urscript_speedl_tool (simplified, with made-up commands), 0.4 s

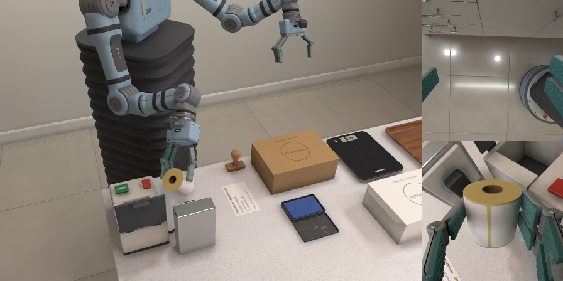R -89 770 817, -10 63 -77, -87 32 38, 64. L 312 696 1359, 13 91 -40, -93 -2 -36, 120. Camera 1780, 0 62 78, 100 0 0

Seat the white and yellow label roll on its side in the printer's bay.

right: speedl(in_tool([0.107, 0.024, 0.018, -0.25, -0.48, 0.42]), a=5)
right: rq_move(141)
left: speedl(in_tool([0.000, 0.000, 0.000, 0.00, 0.00, 0.00]), a=5)
left: rq_move(0)
